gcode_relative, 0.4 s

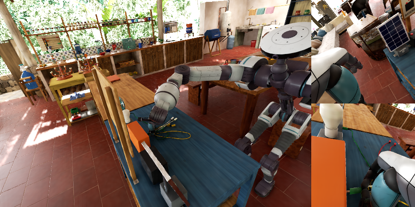R 883 -319 32, 20 -8 -98, -45 -89 -2, 0, tips 21 44 134, 28 64 134, 9 56 79. L 658 356 381, 0 0 -100, -100 0 0, 119, tips 21 14 152, 30 -130 154, 6 -130 154. Base. Camera 1157 395 676, -37 -79 -48, -87 48 -11

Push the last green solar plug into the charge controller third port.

T1 G91 G1 X7.0 Y-0.8 Z0.9 A0.2 B-4.3 C-0.5 S0.0
